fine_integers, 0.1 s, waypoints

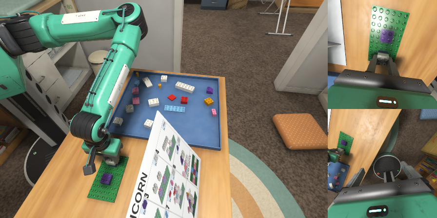R 497 10 1102, 0 0 -100, 0 -100 0, 110. L 545 324 823, 0 0 -100, -63 -77 0, 31. Base. Camera 865 385 1398, -57 29 -77, 49 87 -3
49714,990,110193,-31414,3,-24,11000,54526,32444,82343,-29566,10532,-24,3057,0,0,0

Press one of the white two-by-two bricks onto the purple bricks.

49834,1022,110174,-31429,7,13,11000,54511,32534,82011,-29581,10531,45,0,-7,-18,2
